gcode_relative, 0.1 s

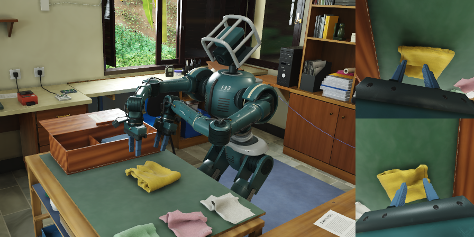R 570 2 138, 2 0 -100, 6 -100 0, 42. L 438 -6 126, 30 2 -95, -6 100 0, 42. Base. Camera 1239 1235 764, -55 -77 -32, -82 58 3

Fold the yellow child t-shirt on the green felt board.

T1 G91 G1 X1.4 Y-6.7 Z-7.7 A0.0 B0.0 C0.6 S41.8
T2 G91 G1 X4.5 Y-7.9 Z-7.0 A0.1 B0.2 C0.7 S41.7
